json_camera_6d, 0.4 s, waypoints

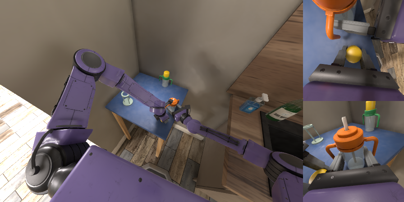R 145 38 734, -48 -52 71, 87 -39 30, 56. L 88 121 702, 28 45 85, 51 68 -52, 43. Base. Head 22 52. Camera 648, 0 -61 -79
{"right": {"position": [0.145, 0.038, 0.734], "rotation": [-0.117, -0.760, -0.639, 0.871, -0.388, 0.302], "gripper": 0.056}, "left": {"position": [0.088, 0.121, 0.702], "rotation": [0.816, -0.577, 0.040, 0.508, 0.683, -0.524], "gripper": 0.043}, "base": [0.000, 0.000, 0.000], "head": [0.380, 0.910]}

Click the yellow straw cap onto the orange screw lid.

{"right": {"position": [0.145, 0.037, 0.734], "rotation": [-0.118, -0.760, -0.639, 0.871, -0.388, 0.301], "gripper": 0.050}, "left": {"position": [0.101, 0.040, 0.628], "rotation": [0.802, -0.595, 0.049, 0.531, 0.673, -0.516], "gripper": 0.035}, "base": [0.000, 0.000, 0.000], "head": [0.380, 0.910]}
